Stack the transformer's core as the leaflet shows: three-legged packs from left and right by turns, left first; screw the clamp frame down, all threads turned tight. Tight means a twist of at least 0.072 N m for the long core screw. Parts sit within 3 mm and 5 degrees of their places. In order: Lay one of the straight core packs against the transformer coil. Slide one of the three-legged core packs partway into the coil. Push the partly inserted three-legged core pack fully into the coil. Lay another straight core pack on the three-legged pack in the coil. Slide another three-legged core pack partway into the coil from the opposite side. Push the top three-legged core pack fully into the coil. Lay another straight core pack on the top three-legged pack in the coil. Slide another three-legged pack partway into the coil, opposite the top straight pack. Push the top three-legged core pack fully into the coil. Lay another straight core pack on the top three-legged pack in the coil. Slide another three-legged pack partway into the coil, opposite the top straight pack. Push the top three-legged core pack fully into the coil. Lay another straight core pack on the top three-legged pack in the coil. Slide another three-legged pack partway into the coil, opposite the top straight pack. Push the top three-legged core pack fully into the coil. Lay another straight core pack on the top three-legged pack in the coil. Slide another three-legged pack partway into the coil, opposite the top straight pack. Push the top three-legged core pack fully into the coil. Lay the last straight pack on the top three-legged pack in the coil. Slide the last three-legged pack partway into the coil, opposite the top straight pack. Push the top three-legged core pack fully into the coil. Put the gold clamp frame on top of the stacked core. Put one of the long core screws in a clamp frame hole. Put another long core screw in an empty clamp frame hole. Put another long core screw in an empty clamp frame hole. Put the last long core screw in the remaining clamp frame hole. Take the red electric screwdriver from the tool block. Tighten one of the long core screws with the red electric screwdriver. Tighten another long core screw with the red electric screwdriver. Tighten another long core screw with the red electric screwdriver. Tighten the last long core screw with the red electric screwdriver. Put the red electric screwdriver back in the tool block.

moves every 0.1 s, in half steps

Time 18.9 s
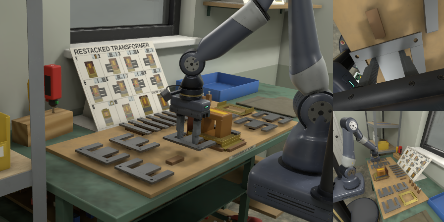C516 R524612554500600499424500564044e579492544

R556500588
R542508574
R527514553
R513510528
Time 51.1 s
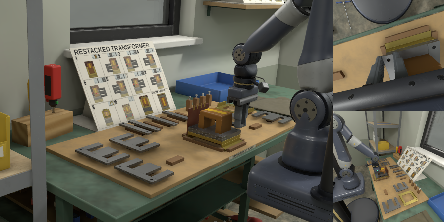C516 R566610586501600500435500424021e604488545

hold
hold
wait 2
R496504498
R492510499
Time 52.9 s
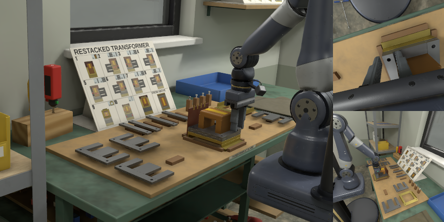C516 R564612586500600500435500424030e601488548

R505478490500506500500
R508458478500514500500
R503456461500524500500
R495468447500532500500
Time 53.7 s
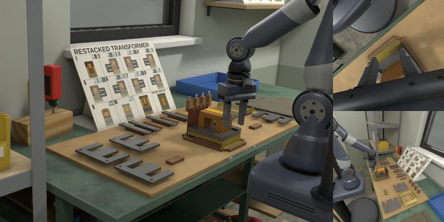C516 R556604569501600501410501457048e611487539

R436508473498538501500
R429510478500538500500
R425510485500538500500
R423508489498538501500
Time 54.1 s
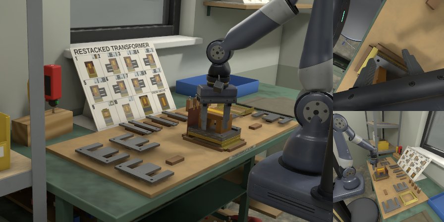C516 R540606564501600501401501485055e599488544

R423508489498536501500
R423510489498536501500
R421512491498538501500
R420512492501538502500
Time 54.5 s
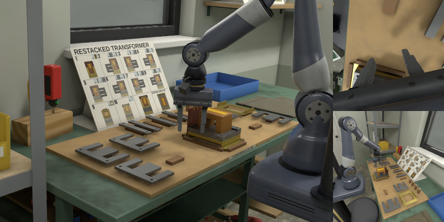C516 R523608562501600500401501514055e584491547

R418510493501536502500
R417512494500536500500
R412514498498536501500
R408514502500536503500
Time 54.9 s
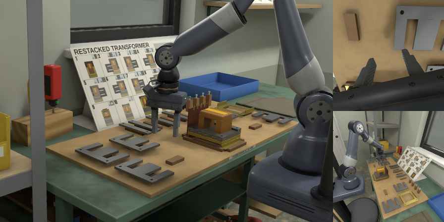C516 R503611561500600500409501541055e568497548

R407514505501536502500
R407514505500536500500
R423512505500530500500
R443508504501522502500
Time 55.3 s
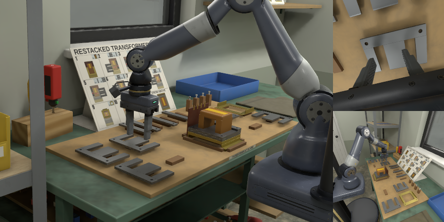C516 R484614562501600500421501562055e554506550

R470504502500512503500
hold
hold
hold
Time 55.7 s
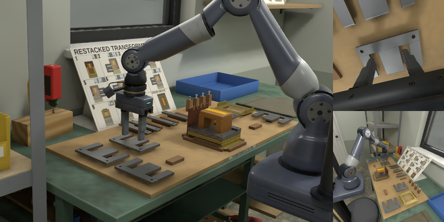C516 R482615562500600500424500564055e551509550

hold
hold
R504498502
R504496502
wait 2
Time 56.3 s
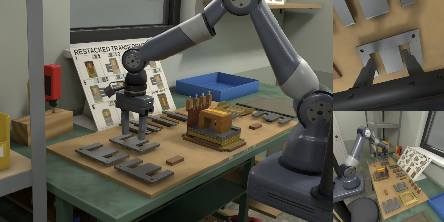C516 R482614563500600500423500564055e551508550

hold
R500508503
R497518503
R498522501500502500500
R501520502
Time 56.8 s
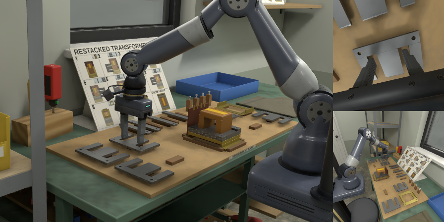C516 R481618563500600500424500565055e549510550

R503514500
R503508500
hold
hold
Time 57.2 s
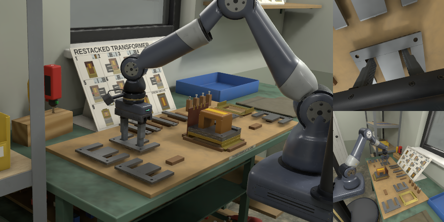C516 R481620563500600500424500565055e548511551

R503498500500500500460
R503498500500500500460
R501498502500500500460
R501498502500500500460
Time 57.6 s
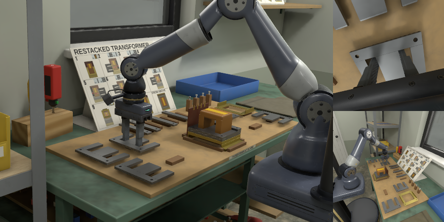C516 R481620563500600500424500565044e548511551

R501498502500500500490
R503498500500500500490
R503496500501500502490
R503486500
R503474500
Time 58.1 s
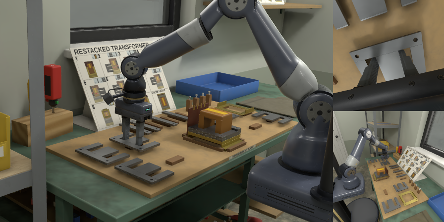C516 R481619563500600500424500565044e549511550

R501470502
R503472500
R503482500
hold
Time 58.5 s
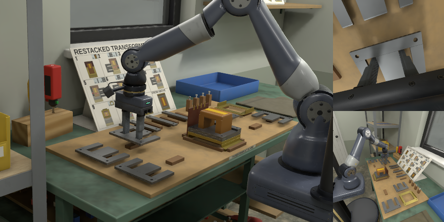C516 R481615563500600500424500565044e551509550

hold
R530492498
R558488498
R582482498
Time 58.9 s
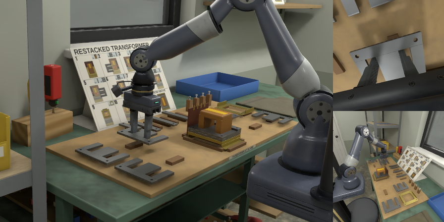C516 R490613562500600500424499565044e555505550

R594482497
R600482494
R601484496
R598484495
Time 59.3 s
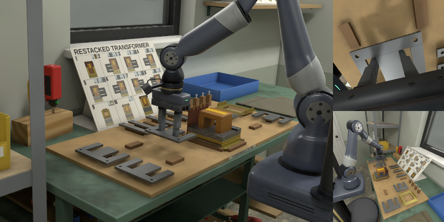C516 R511610561499600500424499565044e571496548

R600486497
R594490512
R581496528
R555504537
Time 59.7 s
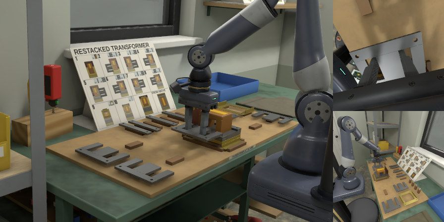C516 R530609565500600500424500565044e586490547

R525512539499498498500
R508510525
R502502509
hold
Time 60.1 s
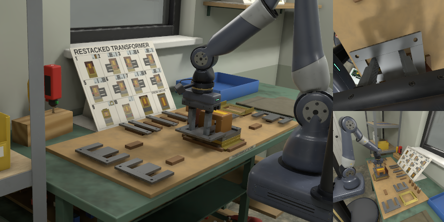C516 R532611569500600500423500564044e585491549

hold
R501496502
hold
R501498504
R502500506
R506498510
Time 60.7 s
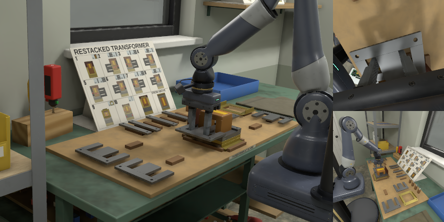C516 R532612570500600500423500564044e585491549

R512498514
R517498520
R522498523
R525496526
